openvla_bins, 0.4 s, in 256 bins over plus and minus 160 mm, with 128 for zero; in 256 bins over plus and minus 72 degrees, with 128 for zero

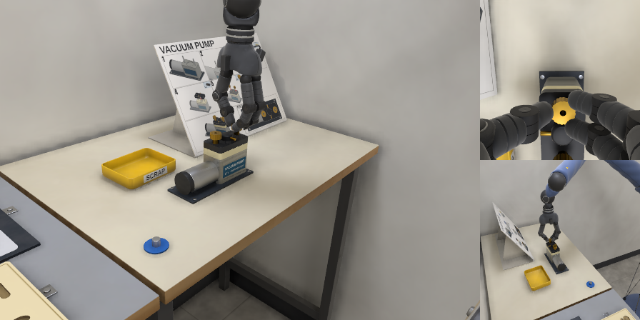R -9 -92 942, -5 91 42, 72 32 -61, 12, tips 0 -18 176, 15 17 178, -15 16 177. Base. Camera 444, 5 -91 -42

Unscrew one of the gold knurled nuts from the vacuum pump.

127 129 126 133 56 94 0 128 128 128 128 128 128 128 128 128 128 128 128
